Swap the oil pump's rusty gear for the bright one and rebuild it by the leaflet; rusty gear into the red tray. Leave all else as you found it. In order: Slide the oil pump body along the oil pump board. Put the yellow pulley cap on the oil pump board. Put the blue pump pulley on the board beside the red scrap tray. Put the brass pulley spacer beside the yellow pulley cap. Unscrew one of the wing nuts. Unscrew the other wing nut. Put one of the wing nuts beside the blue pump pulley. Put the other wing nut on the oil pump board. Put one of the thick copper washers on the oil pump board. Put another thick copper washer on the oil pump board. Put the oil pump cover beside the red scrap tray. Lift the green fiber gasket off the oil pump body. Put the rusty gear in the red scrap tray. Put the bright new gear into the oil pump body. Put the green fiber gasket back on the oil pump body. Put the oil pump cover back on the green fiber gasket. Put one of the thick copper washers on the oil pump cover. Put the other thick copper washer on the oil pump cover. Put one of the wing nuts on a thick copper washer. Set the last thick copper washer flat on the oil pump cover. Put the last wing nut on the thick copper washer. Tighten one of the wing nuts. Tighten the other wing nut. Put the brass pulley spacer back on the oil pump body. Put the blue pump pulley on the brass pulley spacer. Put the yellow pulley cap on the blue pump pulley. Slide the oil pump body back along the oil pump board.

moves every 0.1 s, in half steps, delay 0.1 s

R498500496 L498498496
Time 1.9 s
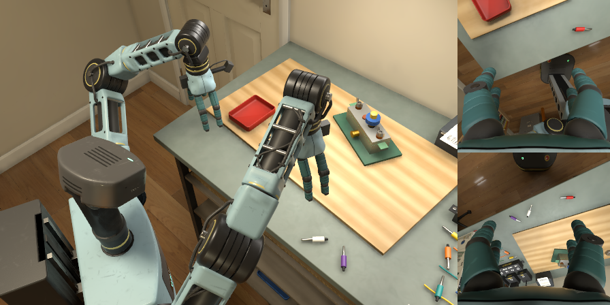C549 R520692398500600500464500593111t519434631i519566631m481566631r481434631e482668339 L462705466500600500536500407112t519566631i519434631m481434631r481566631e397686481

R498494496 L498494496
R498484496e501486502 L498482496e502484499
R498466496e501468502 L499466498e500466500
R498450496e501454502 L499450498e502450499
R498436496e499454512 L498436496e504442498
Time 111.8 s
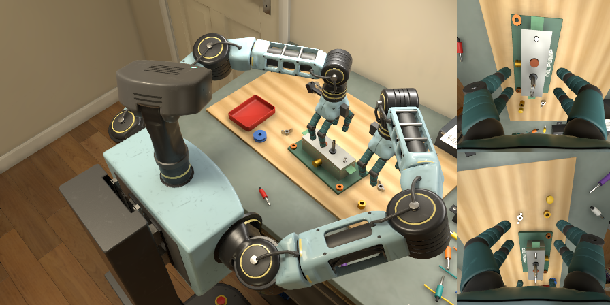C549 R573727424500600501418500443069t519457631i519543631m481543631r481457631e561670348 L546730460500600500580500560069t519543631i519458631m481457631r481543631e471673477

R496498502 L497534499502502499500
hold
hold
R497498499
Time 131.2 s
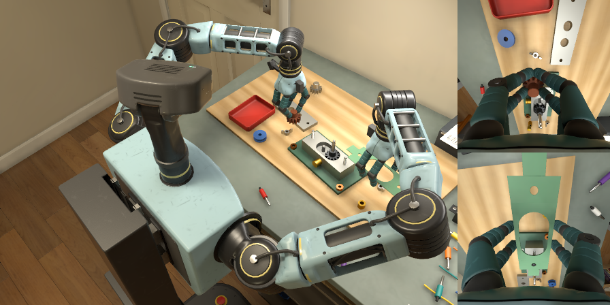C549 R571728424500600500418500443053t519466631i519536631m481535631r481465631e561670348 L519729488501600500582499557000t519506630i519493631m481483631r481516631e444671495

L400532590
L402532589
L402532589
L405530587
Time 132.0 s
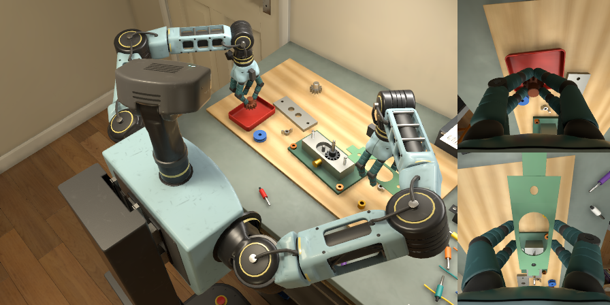C549 R571728424500600500418500443053t519466631i519536631m481535631r481465631e561670348 L488740517501600500582500557000t519506630i519493631m481483631r481516631e414680501

L491510505
L497502499
hold
hold
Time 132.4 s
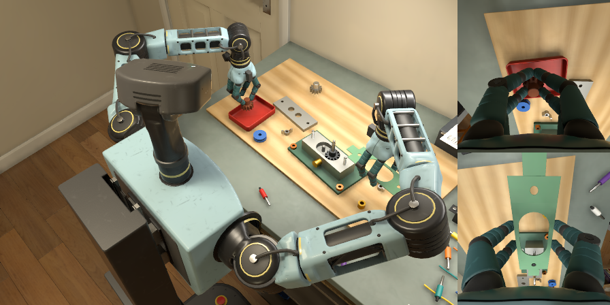C549 R571728424500600500418500443053t519466631i519536631m481535631r481465631e561670348 L487742518500600500582500557000t519506630i519493631m481483631r481516631e412681501

hold
hold
L502496495
hold
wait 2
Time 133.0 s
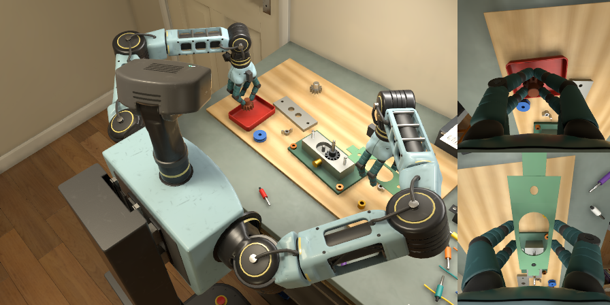C549 R571728424500600500418500443053t519466631i519536631m481535631r481465631e561670348 L487742518500600500582500557000t519506630i519493631m481483631r481516631e412681501

hold
L509504500
L516514501
L518530500e526502502
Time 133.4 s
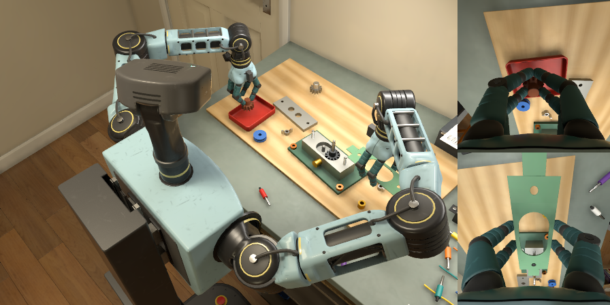C549 R571728424500600500418500443053t519466631i519536631m481535631r481465631e561670348 L487742518500600500582500557000t519506630i519493631m481483631r481516631e412681501

L513542500e519504502
L506540499
L501530497
Lt500503500i500499499m500502499r500498499
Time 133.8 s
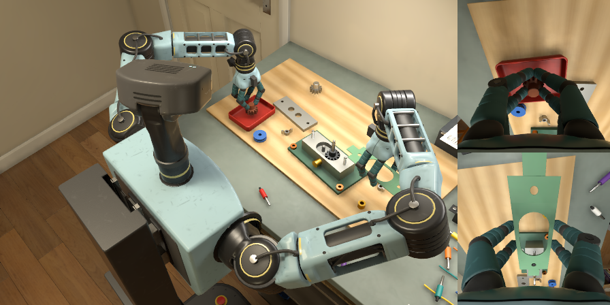C549 R571728424500600500418500443053t519466631i519536631m481535631r481465631e561670348 L490748518500600500582500557000t519506630i519493631m481483631r481516631e416682502

Lt500511501i500490501m500498500r500503500
L499500498t500516501i500485501m500494500r500507500
Li500486501m500494500r500507500
Lr500505500
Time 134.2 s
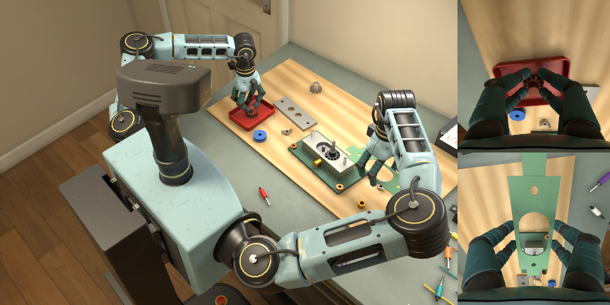C549 R571728424500600500418500443053t519466631i519536631m481535631r481465631e561670348 L490751518500600500582500557014t519516631i519486631m481481631r481518631e416682502

Lm500498500r500502500
hold
L499496498
L499488498
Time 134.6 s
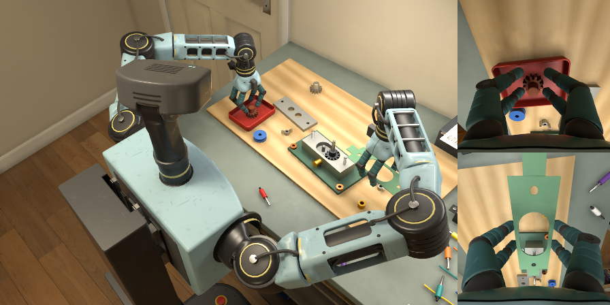C549 R571728424500600500418500443053t519466631i519536631m481535631r481465631e561670348 L490751518500600500582500557029t519523631i519477631m481477631r481523631e416682502

L499478498
L499468498
L501462497500502500500
L513470503505510504500
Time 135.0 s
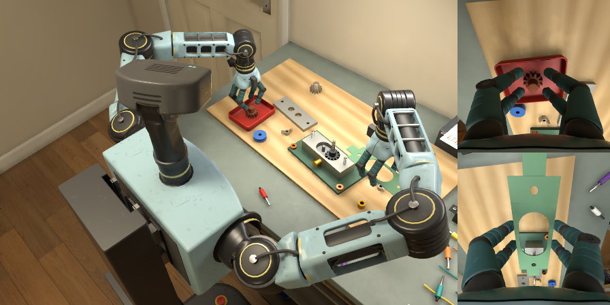C549 R571728424500600500418500443053t519466631i519536631m481535631r481465631e561670348 L490747518500600500582499557030t519523631i519477631m481477631r481523631e416682502

L530480507510520506500
L548488514516530510500
L558492517519536511500
L561494518521538510500
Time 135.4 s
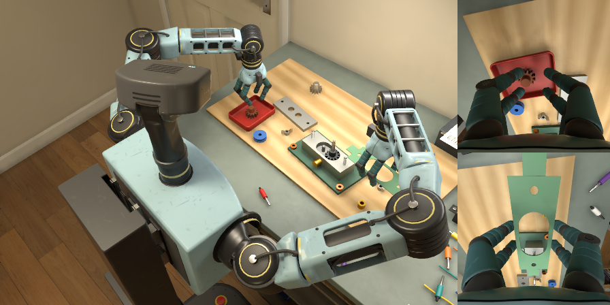C549 R571728424500600500418500443053t519466631i519536631m481535631r481465631e561670348 L495744521497600506588500547030t519523631i519477631m481477631r481523631e421680502

L561494518524540508500
L561494518525540505500
L561492518525540505500
L561492518524540503500
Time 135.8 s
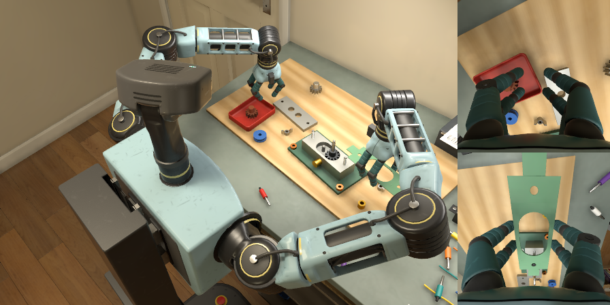C549 R571728424500600500418500443053t519466631i519536631m481535631r481465631e561670348 L506743524494598520597500525030t519523631i519477631m481477631r481523631e433678500

L561494518526542502500
L561494518525542501500e546496485
L561496518526542498500e542494485
L561494518525540496500
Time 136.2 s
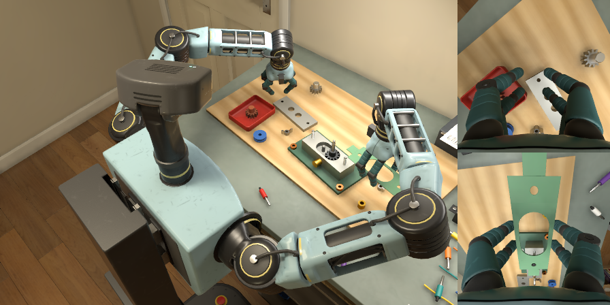C549 R571728424500600500418500443053t519466631i519536631m481535631r481465631e561670348 L517742528499594534600501502030t519523631i519477631m481477631r481523631e441678498

L560494521525540496500
L560494521524540494500
L558494522526540493500
L559494519525542492500
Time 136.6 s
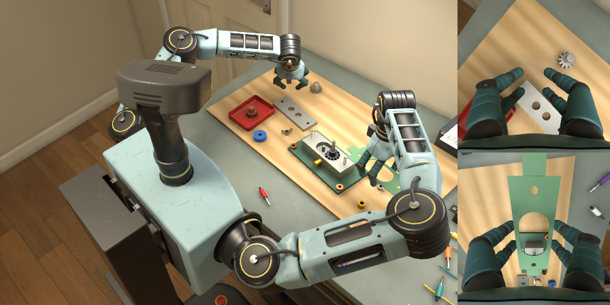C549 R571728424500600500418500443053t519466631i519536631m481535631r481465631e561670348 L528741532510589545598500479030t519523631i519477631m481477631r481523631e447677496

L557494520524542490500
L557494520523542488500
L557496520523540488500
L558496522522540486500
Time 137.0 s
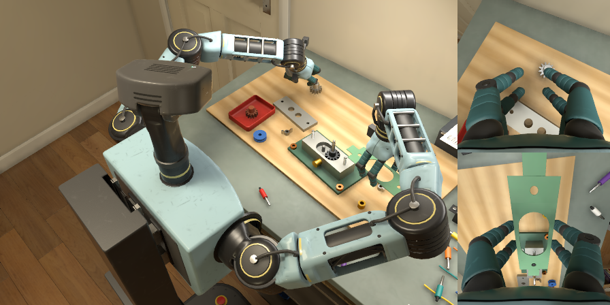C549 R571728424500600500418500443053t519466631i519536631m481535631r481465631e561670348 L538740536526581553590500456030t519523631i519477631m481477631r481523631e450679495

L556498521520540485500
L545504517516534487500
L531514513512524489500
L517514507507514492500
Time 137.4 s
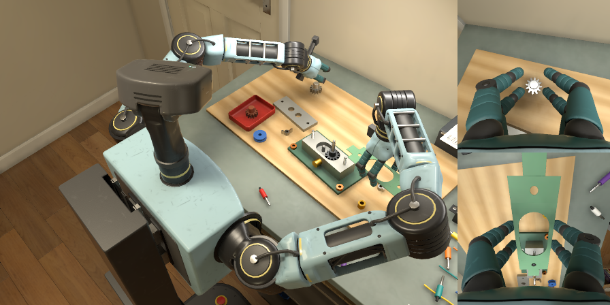C549 R571728424500600500418500443053t519466631i519536631m481535631r481465631e561670348 L548740540542573554579500438030t519523631i519477631m481477631r481523631e451682495

hold
hold
hold
hold
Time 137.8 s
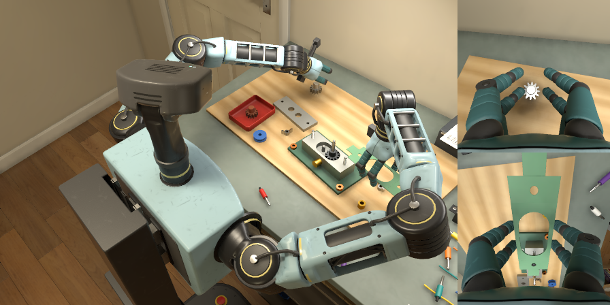C549 R571728424500600500418500443053t519466631i519536631m481535631r481465631e561670348 L550742540546571553576500435030t519523631i519477631m481477631r481523631e451683495

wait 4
L496494505507500496500
L495490507512498492500
L497496508512498492500
L498504505509498491500
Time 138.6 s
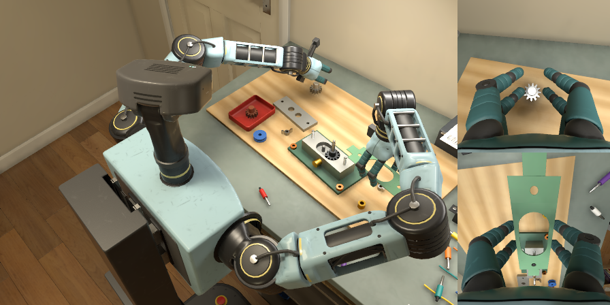C549 R571728424500600500418500443053t519466631i519536631m481535631r481465631e561670348 L550741541547568556576500435030t519523631i519477631m481477631r481523631e450683495

L499508503504500495500
R499500498
L497500499
hold
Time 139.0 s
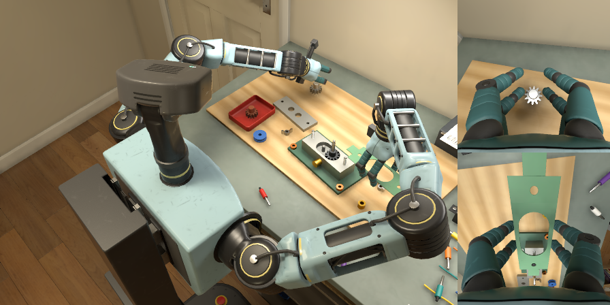C549 R571728424500600500418500443053t519466631i519536631m481535631r481465631e561670348 L550742542549565558576500435030t519523631i519477631m481477631r481523631e450684496

hold
L497512499502500499500
L497526499
L497536499
L499536498
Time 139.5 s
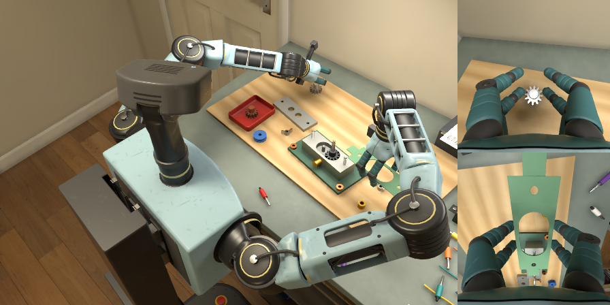C549 R571728424500600500418500443053t519466631i519536631m481535631r481465631e561670348 L550744542550564559576500435030t519523631i519477631m481477631r481523631e450685496

L498524496
hold
hold
Lt500494500i500506500m500505500r500495500
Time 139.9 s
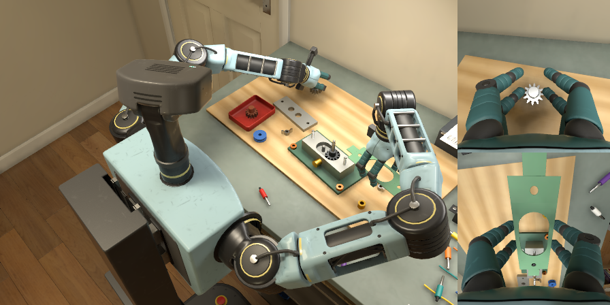C549 R571729424500600500418500443053t519466631i519536631m481535631r481465631e561670348 L550749542550564559576500435030t519523631i519477631m481477631r481523631e451687495

L497498499
Lt500494500i500506500m500505500r500495500
Lt500494500i500506500m500505500r500495500
Lt500494500i500506500m500505500r500495500
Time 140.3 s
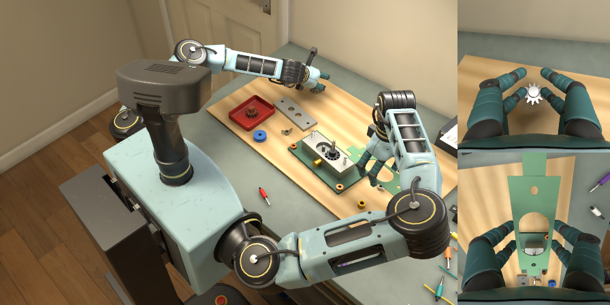C549 R571728424500600500418500443053t519466631i519536631m481535631r481465631e561670348 L550749542550564559576500435019t519517631i519482631m481481631r481519631e451687495

Lt500494500i500506500m500505500r500495500
Lt500494500i500506500m500500499r500500499
Lt500494499i500506499m500500499r500500499
Lt500494499i500506499
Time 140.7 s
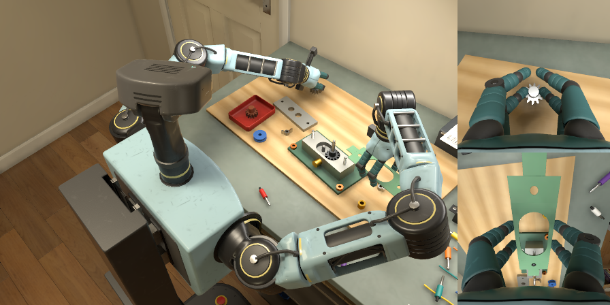C549 R571728424500600500418500443053t519466631i519536631m481535631r481465631e561670348 L550749542550564559576500435005t519510631i519489632m481483632r481517632e451687495

Lt500499499i500502499m500503499r500497499
Lt500497498i500506497m500508497r500491497
Lm500507498r500492498
Lt500494497i500509495m500511496r500488496
